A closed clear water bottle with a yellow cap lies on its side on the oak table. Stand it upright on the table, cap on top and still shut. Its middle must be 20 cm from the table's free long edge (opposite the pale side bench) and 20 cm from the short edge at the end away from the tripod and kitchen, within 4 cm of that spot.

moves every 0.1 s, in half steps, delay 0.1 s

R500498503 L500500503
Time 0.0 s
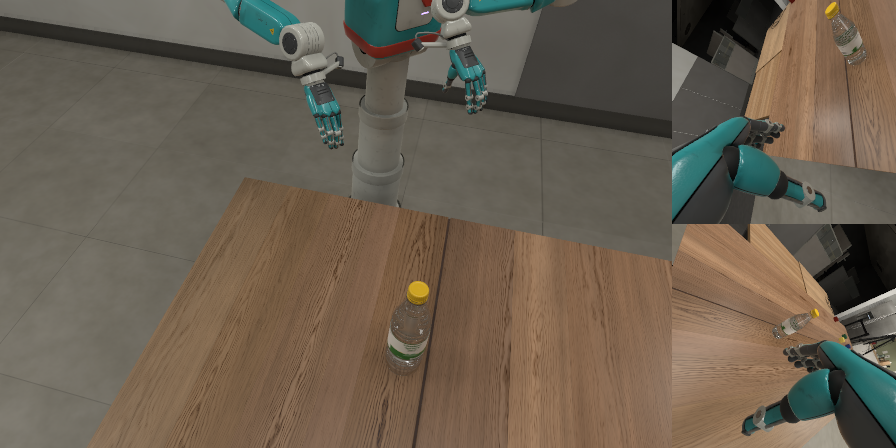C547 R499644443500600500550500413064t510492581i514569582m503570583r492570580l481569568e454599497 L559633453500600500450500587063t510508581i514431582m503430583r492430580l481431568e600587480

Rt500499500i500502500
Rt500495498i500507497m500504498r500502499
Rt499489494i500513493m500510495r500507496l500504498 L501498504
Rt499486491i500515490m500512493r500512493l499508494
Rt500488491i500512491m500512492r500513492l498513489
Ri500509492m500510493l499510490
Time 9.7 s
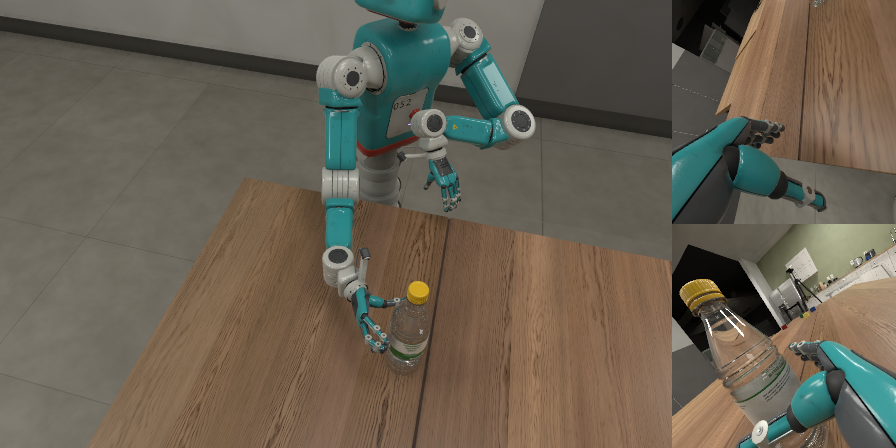C547 R529683364590499457458490410064t510481575i514578578m503581577r492581574l481579560e506683448 L559695453500600500450500587063t510508581i514431582m503430583r492430580l481431568e599670483

R526500492i500502498
R514498497i500502498
R506498503t500500499i500502497
Ri501502496
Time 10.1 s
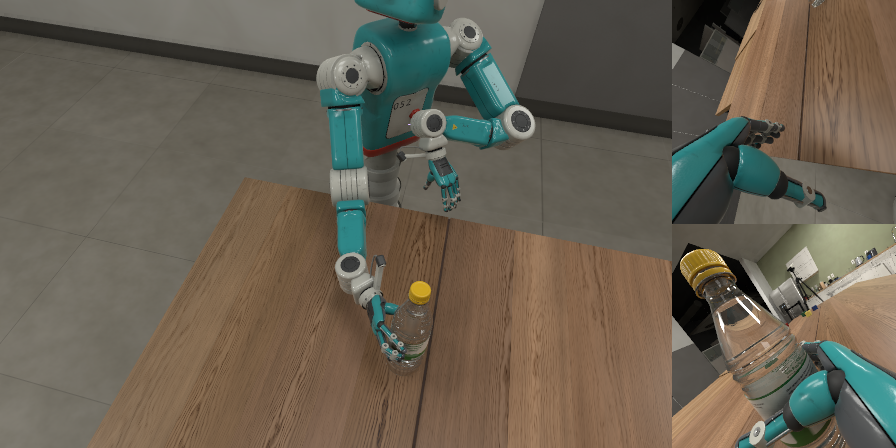C547 R535684361590499457457490410064t510481576i514579578m503580577r492581574l481578560e510680445 L559695453500600500450500587063t510508581i514431582m503430583r492430580l481431568e599670483

Ri501502496
Rt500501501i500498501m500497502r500498502l501498502
Rt500505503i500499502m500494503r500495503l501496504
Rm500494503r500495503l501495504
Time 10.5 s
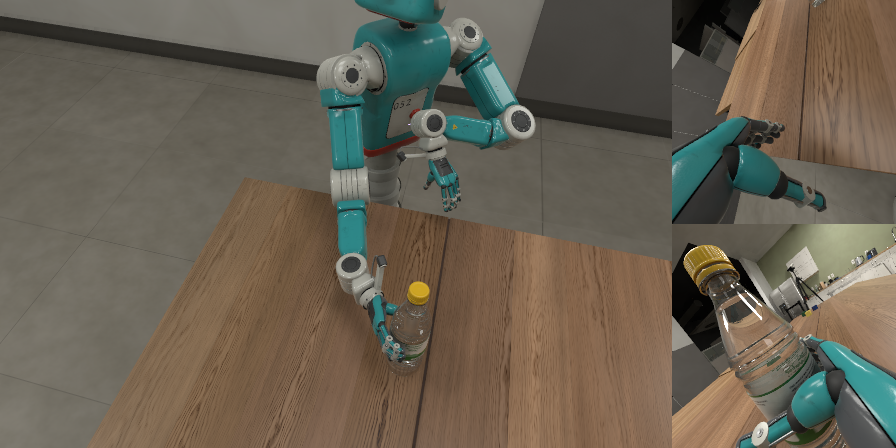C547 R535684362590500457458490410064t510482575i514580574m503580577r492580574l481578560e510680445 L559695453500600500450500587063t510508581i514431582m503430583r492430580l481431568e599670483

Ri500496503m500495503r500494503l500496503
Ri500495503m500495503r500495503l500496503
Rt500501501i500494504m500495503r500496503l500496503
Rt500502501i500494503m500495501r500496502l500496503
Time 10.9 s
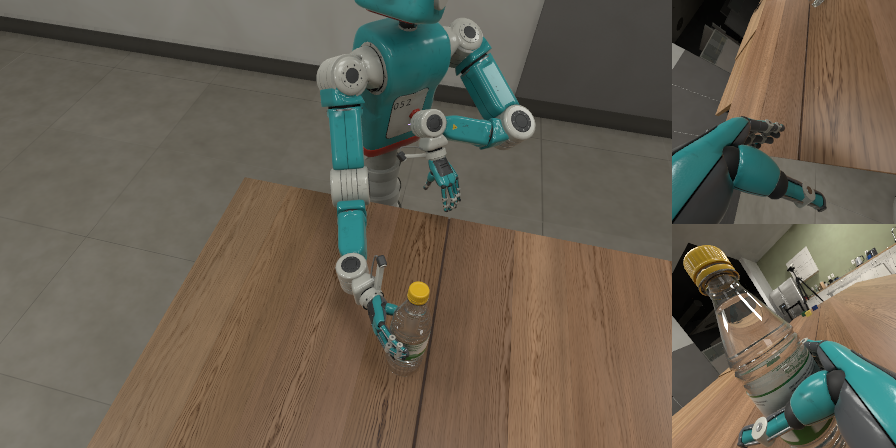C547 R535684362590500457458490410064t510487578i514576578m503573581r492574578l481573565e510680445 L559695453500600500450500587063t510508581i514431582m503430583r492430580l481431568e599670483

Rt500503501i500499500m500495500r500494501l500495503
Rt500504502m500495500r500494500
Rt500504502m500494500r500495500
Rt500504502m500494500r500495500l500502499
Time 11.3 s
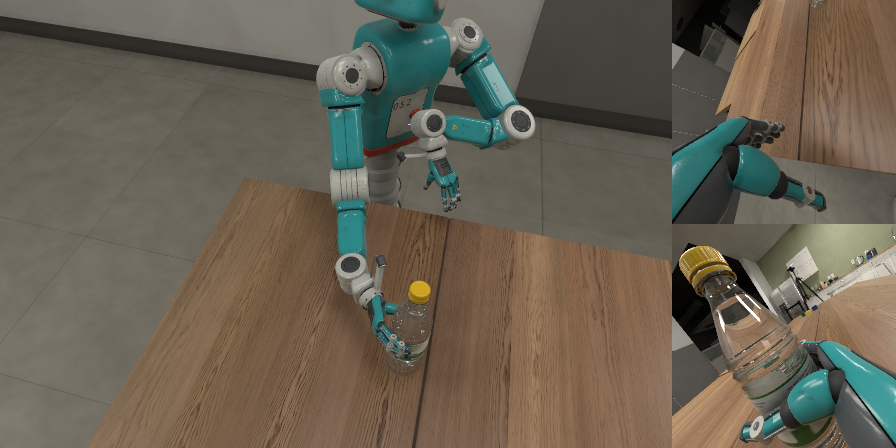C547 R535684361590500457457490410064t510489580i514573580m503567582r492567580l481568568e510680445 L559695453500600500450500587063t510508581i514431582m503430583r492430580l481431568e599670483

Rt500505502m500499500r500495500
Rt500502500m500499500r500499500
Rt501521503i500490503m500493500r500498500l500499501
Rt502538499i499481504m500486500r500495501l500497502
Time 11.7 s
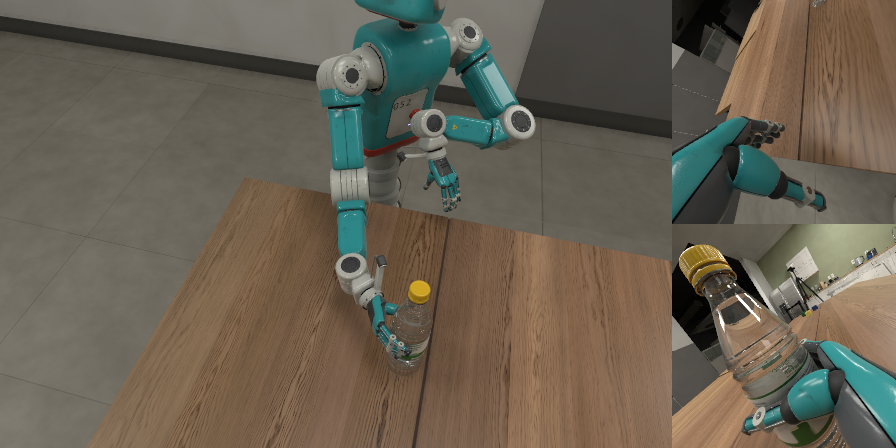C547 R535684361590500457458490410064t510494582i514574579m503565582r492565580l481570567e510680445 L559695453500600500450500587063t510508581i514431582m503430583r492430580l481431568e599670483

Rt503546492i499476502m500482498r500492501
Rt502543492i499480502m501481498r501488501l500496502
Rt502545487i500475503m501476495
hold
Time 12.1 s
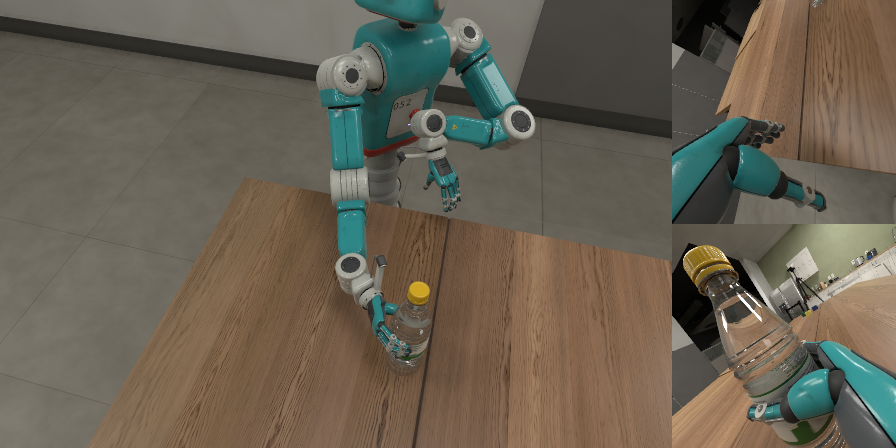C547 R535684362590500457458489410056t511500583i513568581m502565583r491564580l481568568e510680445 L559695453500600500450500587063t510508581i514431582m503430583r492430580l481431568e599670483

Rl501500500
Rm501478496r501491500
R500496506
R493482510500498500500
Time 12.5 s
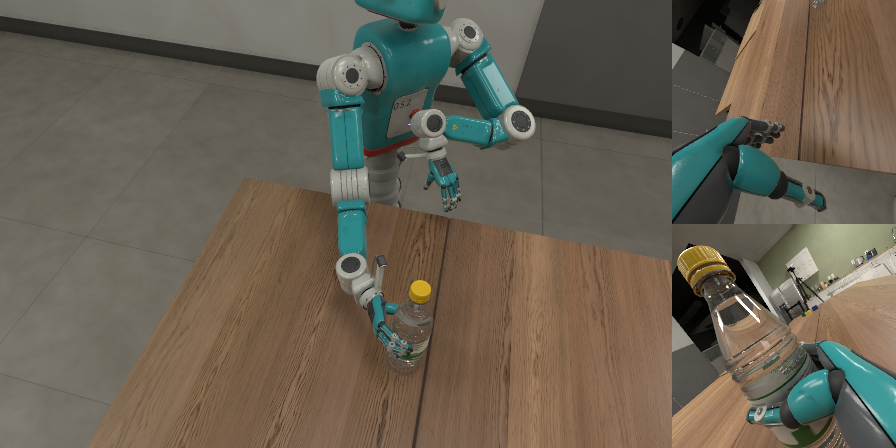C547 R535684361590499457457490410056t510499582i514567582m503563583r492563581l482568568e510680445 L559695453500600500450500587063t510508581i514431582m503430583r492430580l481431568e599670483

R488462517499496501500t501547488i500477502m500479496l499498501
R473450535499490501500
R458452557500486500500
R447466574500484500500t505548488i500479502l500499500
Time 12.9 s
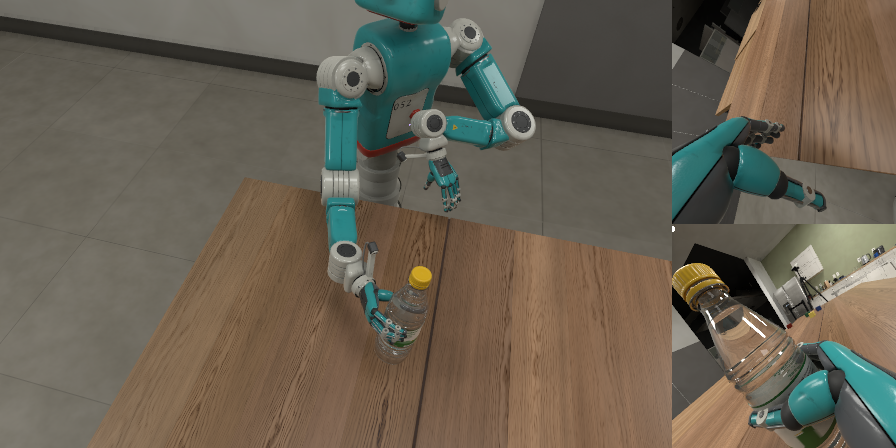C547 R531677366592500462462489408057t507498582i514566583m502563583r492563580l481568568e505683449 L559695453500600500450500587063t510508581i514431582m503430583r492430580l481431568e599670483

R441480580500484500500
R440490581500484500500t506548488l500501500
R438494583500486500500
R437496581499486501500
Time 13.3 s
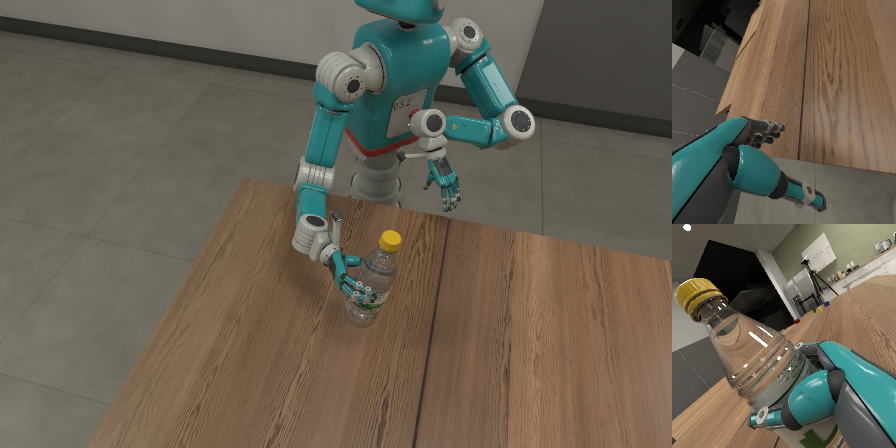C547 R518674383596500473473490404057t508497582i514566583m502563583r492563580l481569568e491688461 L559695453500600500450500587063t510508581i514431582m503430583r492430580l481431568e599670483

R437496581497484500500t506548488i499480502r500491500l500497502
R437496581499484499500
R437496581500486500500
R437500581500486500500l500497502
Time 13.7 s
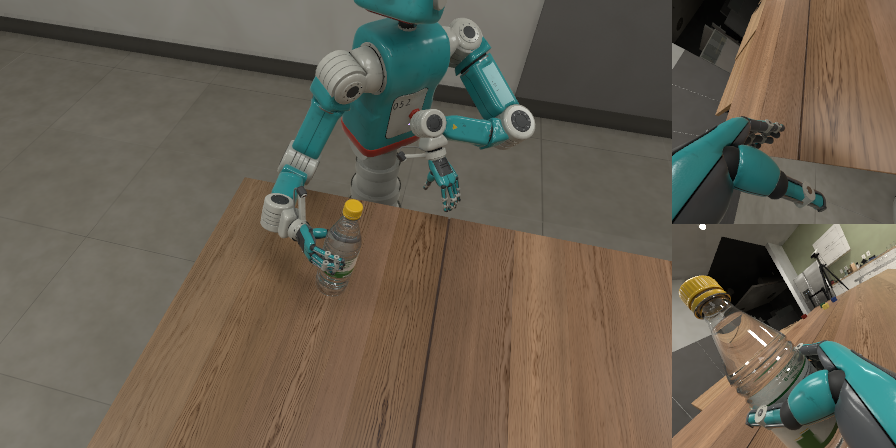C547 R504674400599500483483490402058t510497582i513567583m501562583r491562580l481568568e483688473 L559695453500600500450500587063t510508581i514431582m503430583r492430580l481431568e599670484

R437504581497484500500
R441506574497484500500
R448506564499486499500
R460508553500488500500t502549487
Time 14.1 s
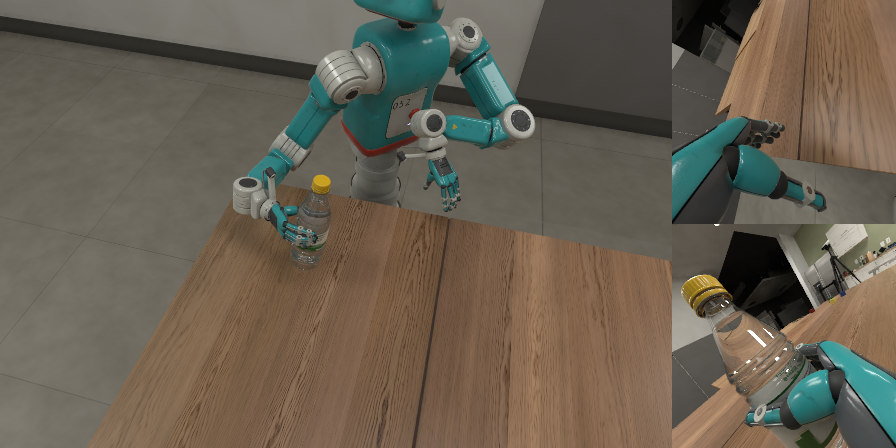C547 R492676416600500494494490401058t511497582i513567583m501562583r491562580l480567569e478686484 L559695453500600500450500587063t510508581i514431582m503430583r492430580l481431568e599670484

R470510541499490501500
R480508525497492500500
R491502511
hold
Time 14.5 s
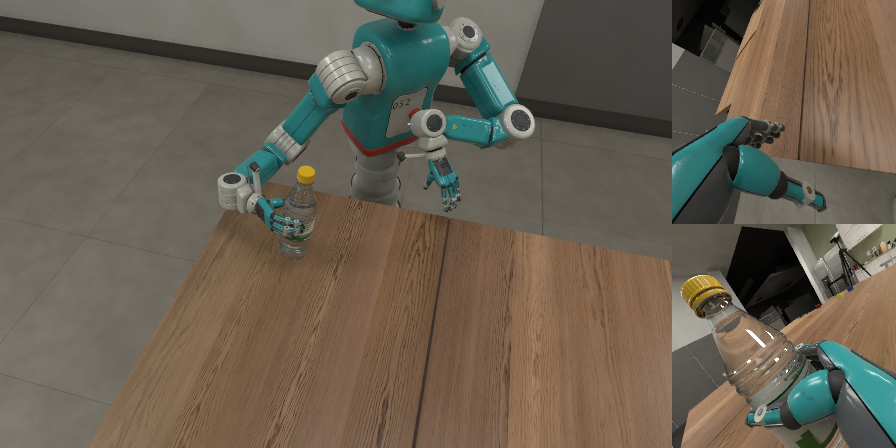C547 R486678423600500501501489401058t510497582i513567583m501562583r491562580l480567569e476685487 L559695453500600500450500587063t510508581i514431582m503430583r492430580l481431568e599669484

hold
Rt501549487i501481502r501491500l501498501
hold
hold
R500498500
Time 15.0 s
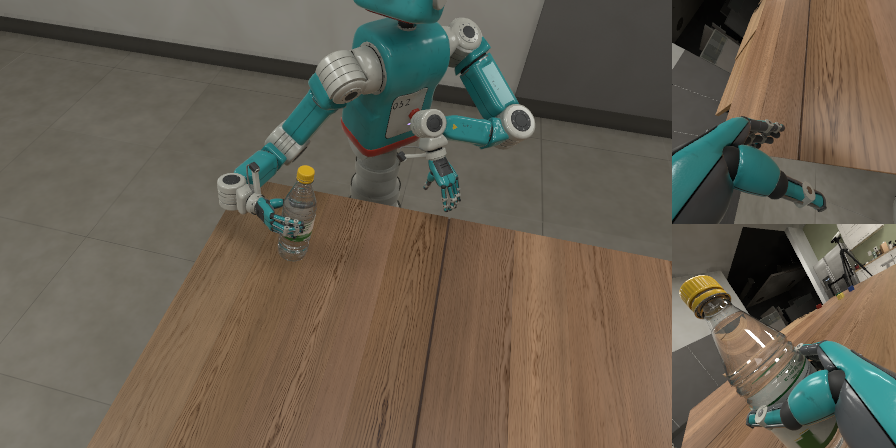C547 R486678423600500501501489401058t509497582i513566583m501562583r491562580l481567569e476685487 L559695453500600500450500587063t510508581i514431582m503430583r492430580l481431568e599670484

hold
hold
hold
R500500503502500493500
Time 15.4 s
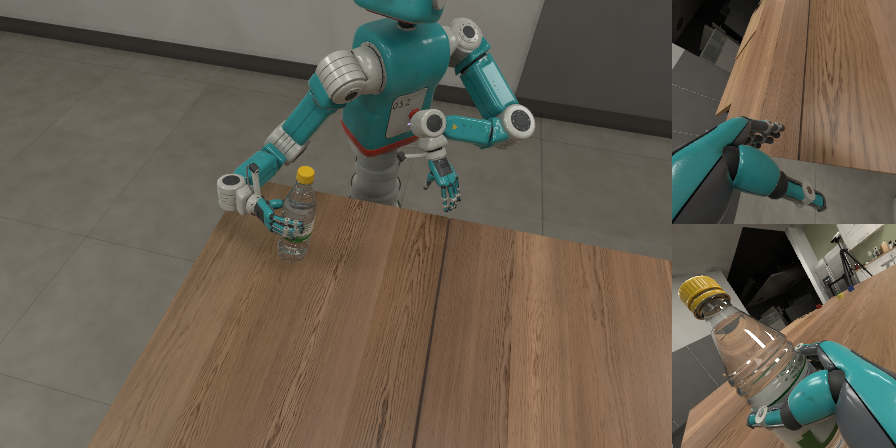C547 R486678422600500501501489401058t509497582i513566583m501562583r491562580l481567568e476685486 L559695453500600500450500587063t510508581i514431582m503430583r492430580l481431568e599670484

R500504503503500486500i500483502m502479496
R500506503503500483500
R499508504503500483500
R500508506503500486500
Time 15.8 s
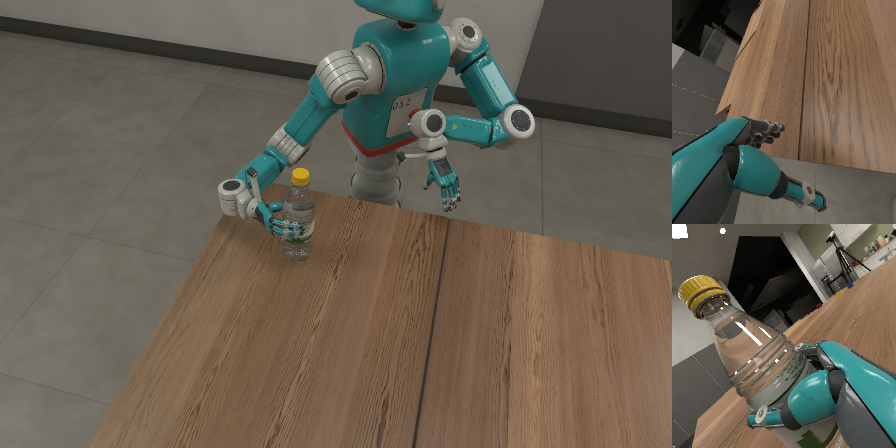C547 R485679422600490501500491400058t509497582i513566583m502562583r491562580l481567568e477686486 L559695453500600500450500587063t510508581i514431582m503430583r492430580l481431568e599670484

R501508504502500490500
R501510501
R501512501
R500506503500500500500
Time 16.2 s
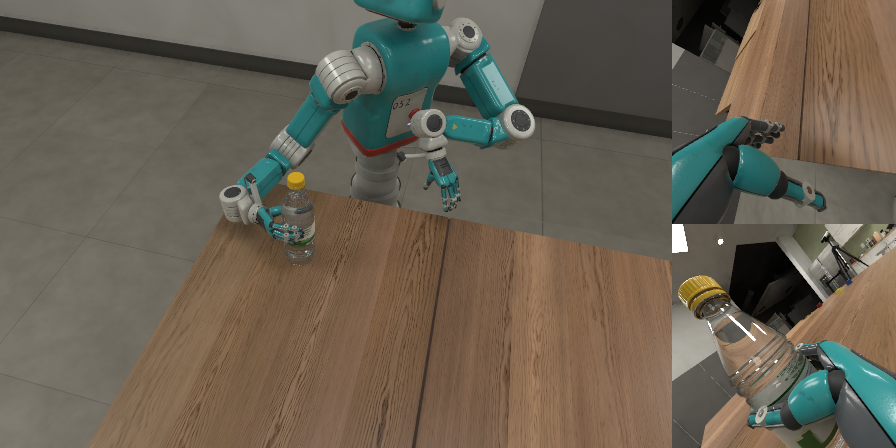C547 R485682423599484500499492400058t509497582i513567583m502563583r491562580l481567568e478687485 L559695453500600500450500587063t510508581i514431582m503430583r492430580l481431568e599670484

R500504503
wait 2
Rt499538494i499486502m501484498r500493501l499498501
Rt499513501i500495501m501494500r500498500l500499500
R500500503t500499500i500501500m500501500r500501500l500501500
R500498503t499497500i500503499m500503500r500503500l500502499
R499498504t499496499i500504498m500505500r500505500l499506496
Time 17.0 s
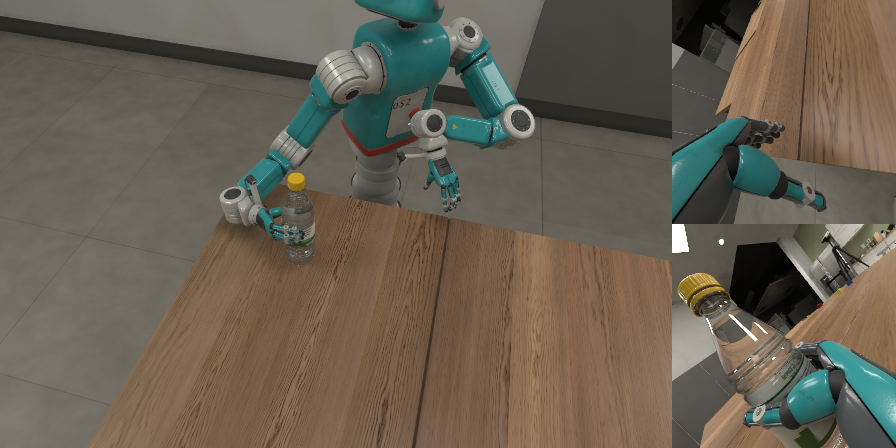C547 R485682422599484501499492400061t512496582i515568582m503564583r492563581l483568568e478687485 L559695453500600500450500587063t510508581i514431582m503430583r492430580l481431568e599670483

R499498504t499490496i499514491m500519491r500518493l498512490
R496498504t500484490i499515490m500516492r500515493l499509492
R491498503t499488493i499509494m500512493
R479498501r500505496l500502498
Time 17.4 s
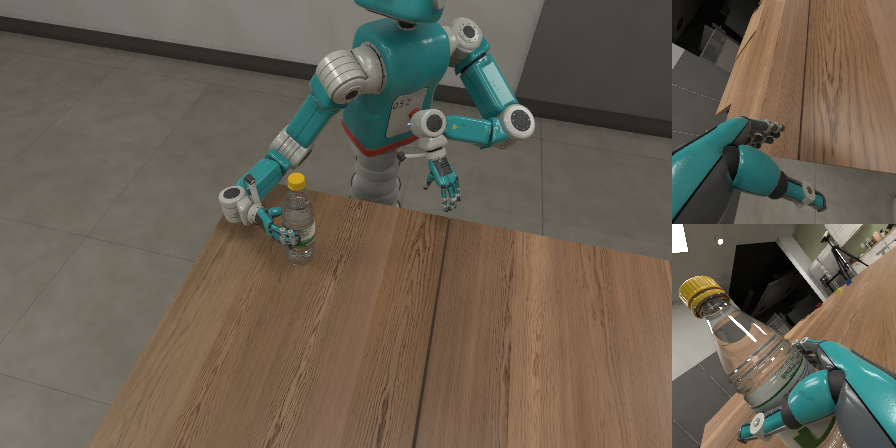C547 R485682423599484500499493400064t511485578i514581575m503579578r492578576l481578560e478686485 L559695453500600500450500587063t510508581i514431582m503430583r492430580l481431568e599670483

R466496502t499500499i500499501
R450492504
R439488503
R433482503
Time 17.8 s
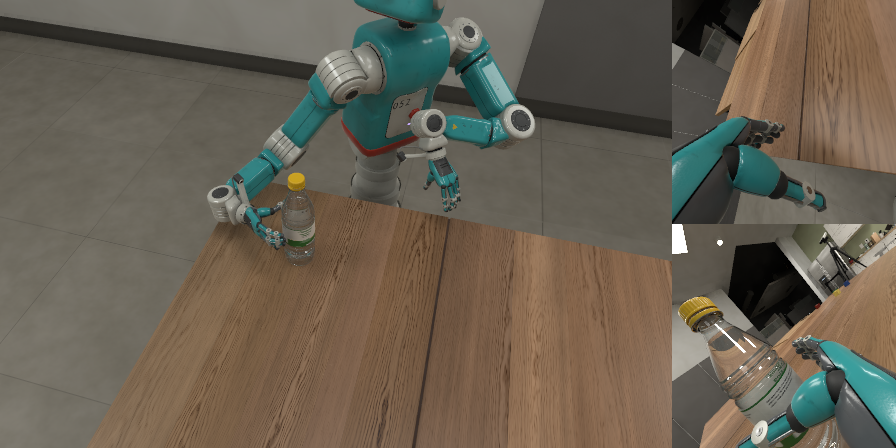C547 R477682423599484500499493400064t510479574i514583574m503583575r492583572l481580558e474684482 L559695453500600500450500587063t510508581i514431582m503430583r492430580l481431568e599670483

R433478503
R442478504
R455482502
R475490503
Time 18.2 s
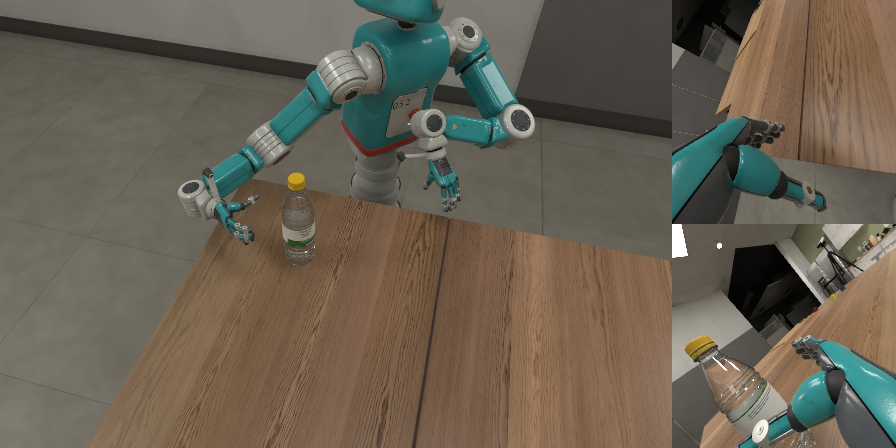C547 R463678423599484500499493400064t510480574i514582574m503583575r492583572l481580558e466677476 L559695453500600500450500587063t510508581i514431582m503430583r492430580l481431568e599669484

hold
hold
R503498503
hold
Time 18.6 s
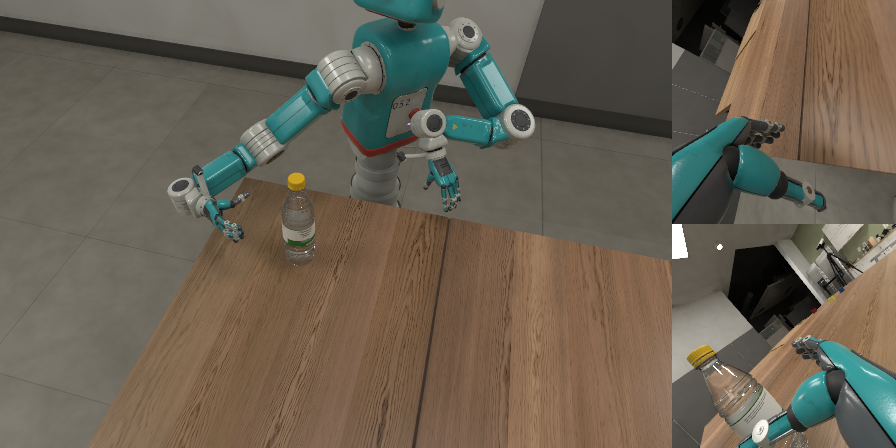C547 R460677422599484500499493400064t510480574i514582574m503583575r492583572l481580558e464675474 L559695453500600500450500587063t510508581i514431582m503430583r492430580l481431568e600669484

hold
hold
hold
hold
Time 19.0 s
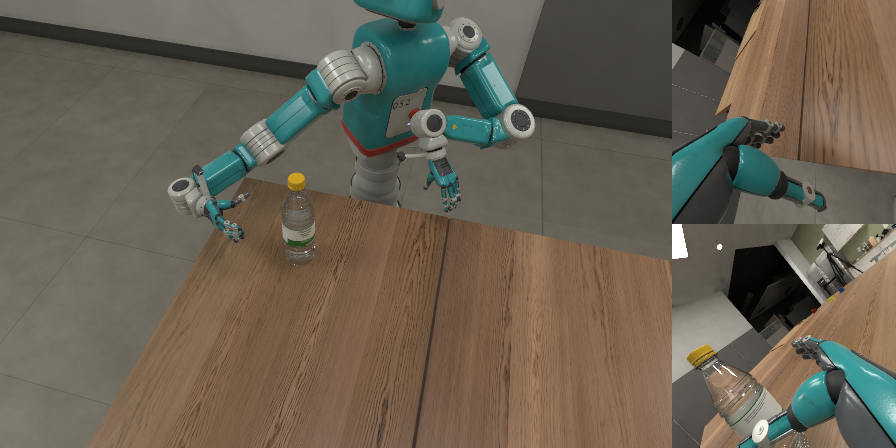C547 R460677422599484500499493400064t510480574i514582574m503583575r492583572l481580558e465675474 L559695453500600500450500587063t510508581i514431582m503430583r492430580l481431568e599669484

hold
hold
hold
hold
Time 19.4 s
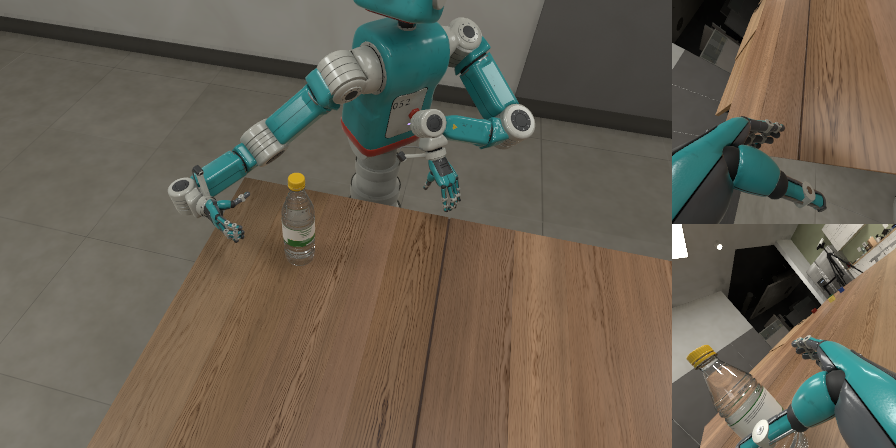C547 R460677422599484500499493400064t510480574i514582574m503583575r492583572l481580558e465675474 L559695453500600500450500587063t510508581i514431582m503430583r492430580l481431568e599669484

done
